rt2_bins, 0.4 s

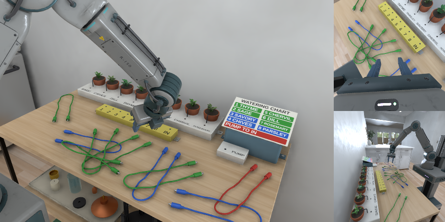R 509 -182 151, 29 49 -82, 87 -49 1, 49. Base. Camera -76 -588 625, 75 42 -51, 51 -86 4

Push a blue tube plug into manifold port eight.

0 151 92 92 152 114 29 148 128 128 128
